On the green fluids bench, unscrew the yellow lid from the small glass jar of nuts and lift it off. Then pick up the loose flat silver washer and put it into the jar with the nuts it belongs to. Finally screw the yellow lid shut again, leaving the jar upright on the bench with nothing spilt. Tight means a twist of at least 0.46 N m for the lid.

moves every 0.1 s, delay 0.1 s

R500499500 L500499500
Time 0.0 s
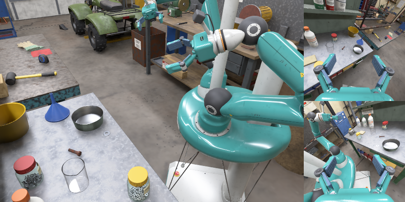C534 R499568510499534406408536514096e570541552 L512562400410539518508476597096e613584363

R499508492498498501500 L498503497498497497500
R497522479495495503500 L494509493495493491500
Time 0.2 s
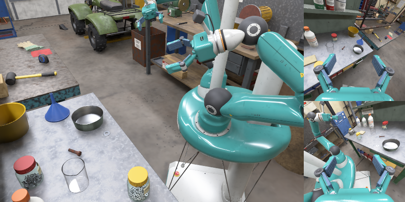C534 R499569509500533405407535512096e569541552 L512563400410541515506477597096e614583364

R495530472493494505500 L492513490494490488500e503471522
R494532471493495505500 L491515488494489487500e510463538
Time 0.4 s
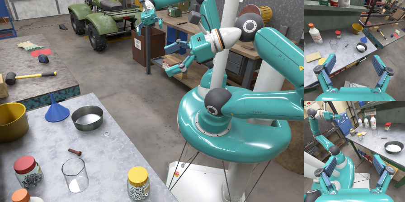C534 R498576503504527404406532506096e565542552 L510566398413550507497481598096e614577368

R495533470493496505500 L492515487494490486500
R496536467493497505500 L492518484494489484500
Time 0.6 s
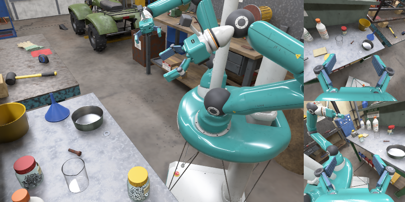C534 R497584496506522403404529501096e560544551 L508569395419559497487487598096e616568378

R494541462493498505500 L489521481495487481500
R492544460494500506500 L487524478497486479500
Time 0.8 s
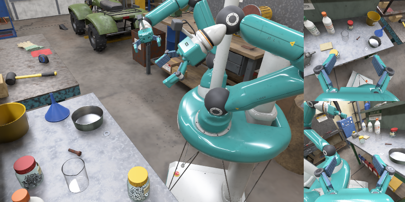C534 R495593487507517402403525497096e553546550 L506574391429570487476493597096e613559385

R492544460495502506500 L488526476499486479500
R493543461497504506500 L489529474501487480500
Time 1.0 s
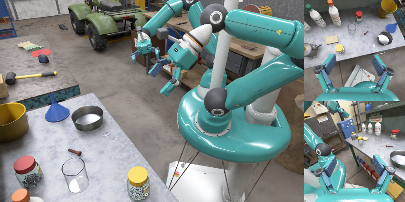C534 R493603478505513401402520497096e545550548 L503580385444580480465499594096e606550393

R494543460499505506500 L487531471503487480500
R493544460501506506500 L485536468505486480500
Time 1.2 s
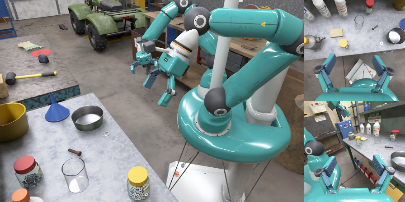C534 R492613470502512401401516500096e537553544 L500587379459588477456503590096e595542400

R491544460502507507500 L484541467508486481495
R492543462504507507500 L485543467510487484500
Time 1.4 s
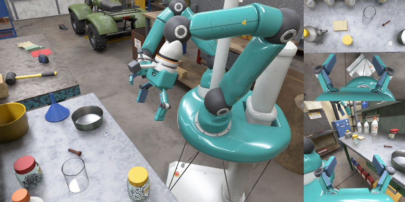C534 R490623461496513401401511505096e530558539 L496597372475595479447505585096e581537401

R493540464505506506500 L487544467510489487492
R494533468506506506500 L489545470510491490500
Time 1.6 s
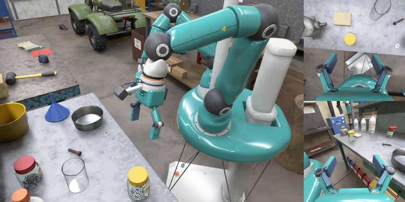C534 R489633452491516402401506510096e525562533 L493607365487598485440504580088e567536399

R494525474505505505500 L491544475510493492500
R497513486503503503500 L494538482509495493500
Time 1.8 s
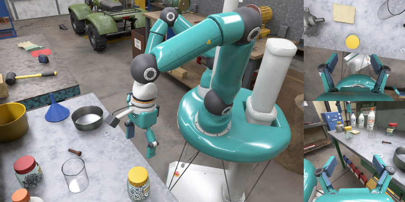C534 R487639446487520403401502513096e521565528 L491617359495600493436502577088e556539394

R499503496 L497530487507497495500
L499516494
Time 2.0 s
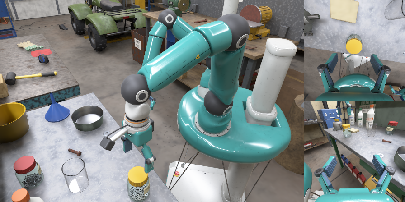C534 R487640445486521403401500514096e521565527 L490625356500600499434500575088e549541390

L500504499501500500497
L501499500500500500500
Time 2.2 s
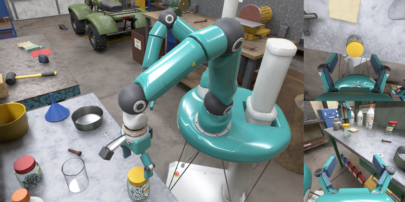C534 R487640445486521403401500515096e521565527 L490626355500600500434500575088e548542389

hold
hold
